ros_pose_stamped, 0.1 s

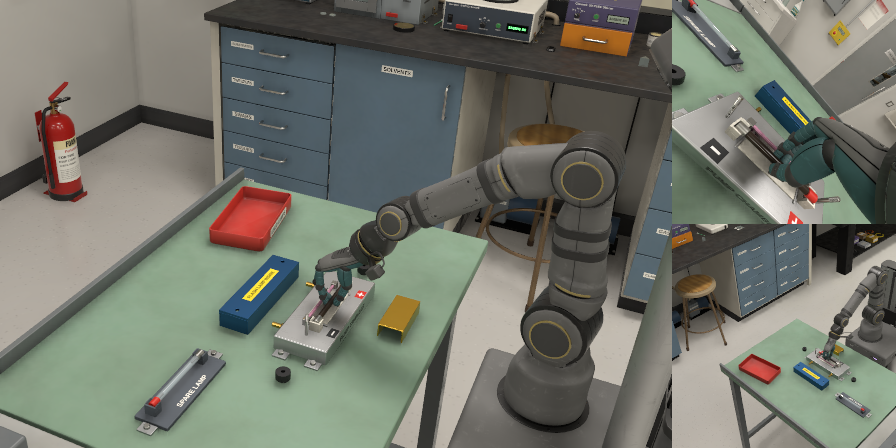R 447 -5 51, 0 0 -100, 100 0 0, 5, tips 13 31 104, 18 48 106, 4 49 105. Base. Camera 43 1015 842, 32 -80 -50, -92 -40 5
pose: {position: {x: 0.4473, y: -0.0054, z: 0.0515}, orientation: {x: -0.708, y: -0.706, z: -0.001, w: 0.002}}
gripper: {position: 0.0051}
thumb: {thumb_x: 0.0129, thumb_y: 0.0308, thumb_z: 0.1040}
index: {index_x: 0.0178, index_y: 0.0479, index_z: 0.1059}
middle: {middle_x: 0.0040, middle_y: 0.0491, middle_z: 0.1047}
base: {forward: 0.0000, left: 0.0000, turn_left: 0.000}

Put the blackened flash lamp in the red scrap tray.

pose: {position: {x: 0.4556, y: -0.0120, z: 0.0833}, orientation: {x: -0.708, y: -0.706, z: -0.001, w: -0.003}}
gripper: {position: 0.0000}
thumb: {thumb_x: 0.0139, thumb_y: 0.0433, thumb_z: 0.0996}
index: {index_x: 0.0170, index_y: 0.0375, index_z: 0.1019}
middle: {middle_x: 0.0041, middle_y: 0.0456, middle_z: 0.1033}
base: {forward: 0.0000, left: -0.0002, turn_left: 0.000}
